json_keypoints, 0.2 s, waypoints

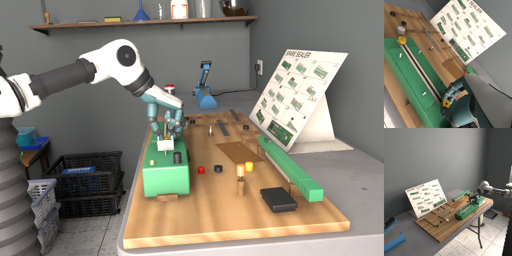R 435 -337 89, 0 1 -100, 98 -19 -1, 9, tips 14 33 124, 25 56 126, 6 57 125, -10 43 56, -22 42 51. Base. Camera 29 -969 315, 59 76 -27, 78 -62 -5
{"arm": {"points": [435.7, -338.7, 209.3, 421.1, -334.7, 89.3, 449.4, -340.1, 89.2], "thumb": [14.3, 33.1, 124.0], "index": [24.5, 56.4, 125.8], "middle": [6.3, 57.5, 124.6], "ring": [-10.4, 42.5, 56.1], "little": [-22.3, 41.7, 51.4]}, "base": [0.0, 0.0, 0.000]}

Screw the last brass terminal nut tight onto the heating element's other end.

{"arm": {"points": [435.7, -338.3, 208.2, 428.0, -331.8, 88.2, 443.9, -343.9, 88.2], "thumb": [17.8, 63.1, 110.2], "index": [20.6, 41.3, 119.7], "middle": [5.3, 43.1, 117.6], "ring": [-10.5, 42.7, 55.6], "little": [-21.3, 41.2, 50.8]}, "base": [0.0, -0.1, 0.000]}
